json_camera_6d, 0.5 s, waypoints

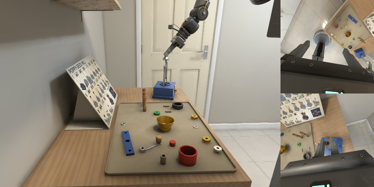R 156 -237 1111, -64 73 26, 0 -34 94, 18. L 239 -292 345, 1 94 34, -51 -29 81, 110. Base. Camera 1275, -1 -94 -34
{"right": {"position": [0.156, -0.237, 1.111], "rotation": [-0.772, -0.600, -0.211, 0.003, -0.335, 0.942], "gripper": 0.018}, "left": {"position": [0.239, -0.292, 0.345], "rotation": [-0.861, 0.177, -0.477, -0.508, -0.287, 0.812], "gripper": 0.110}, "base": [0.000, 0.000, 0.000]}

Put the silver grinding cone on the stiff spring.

{"right": {"position": [0.157, -0.176, 1.132], "rotation": [-0.772, -0.600, -0.210, 0.004, -0.335, 0.942], "gripper": 0.008}, "left": {"position": [0.239, -0.291, 0.345], "rotation": [-0.861, 0.176, -0.477, -0.508, -0.287, 0.812], "gripper": 0.110}, "base": [0.000, 0.000, 0.000]}
